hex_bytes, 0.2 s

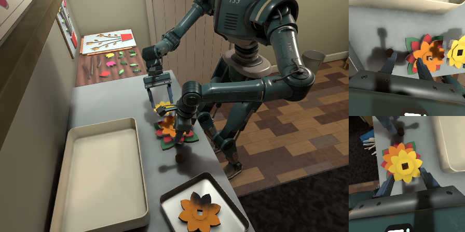R -80 583 717, 18 82 -55, -96 2 -28, 70. L -20 597 552, -26 96 12, -2 -12 99, 53. Base. Camera 702, -3 68 73, 100 5 0

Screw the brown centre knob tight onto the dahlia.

9106FB9137F77FF80B6207ED6F880186171D68C855800800800
